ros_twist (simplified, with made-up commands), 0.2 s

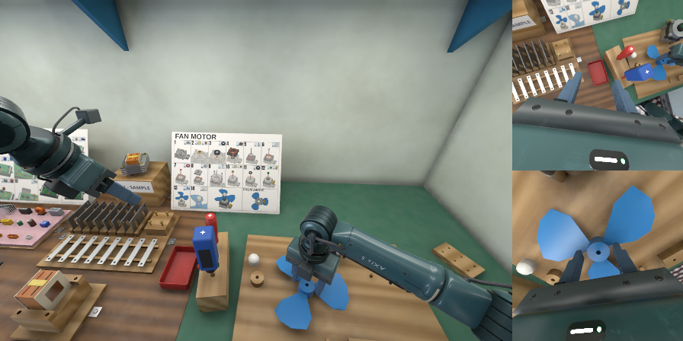R 433 -110 46, -1 -1 -100, -53 -85 1, 54. L 446 288 312, 44 -25 -86, -50 -86 0, 56. Base. Camera 118 4 585, 84 4 -54, 5 -100 0

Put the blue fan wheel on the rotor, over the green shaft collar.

right_twist: {linear: {x: -0.004, y: -0.003, z: -0.010}, angular: {x: 0.00, y: 0.00, z: 0.00}}
right_gripper: {position: 0.054}
left_twist: {linear: {x: 0.000, y: 0.000, z: 0.000}, angular: {x: 0.00, y: 0.00, z: 0.00}}
left_gripper: {position: 0.056}
cmd_vel: {linear: {x: 0.000, y: 0.000}, angular: {z: 0.00}}
